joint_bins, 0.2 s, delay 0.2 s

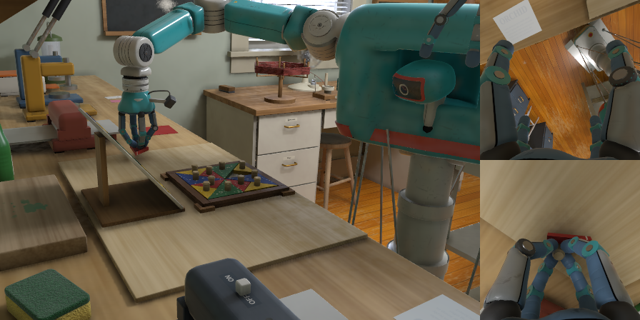R joints 31 99 -47 94 100 -71 32, 362 -590 49, 0 1 -100, 89 -45 0, 8, tips 0 -13 123, 11 0 122, 0 9 122, -11 0 123. L joints 108 50 -67 96 -65 103 -17, 413 126 316, 0 0 -100, 0 -100 0, 126, tips 0 73 123, 73 0 123, 0 -73 123, -73 0 123. Torso joints 463. Base. Camera 1102 227 368, -78 -54 -31, -58 81 3

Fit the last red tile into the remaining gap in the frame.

131 128 133 159 121 126 103 0 128 128 128 128 128 128 128 128 128 127 128 129 128 128 128 128 128 128 128 255 128 128 128 128 128 128 128 128 128 128 128 128 128 128 128 128
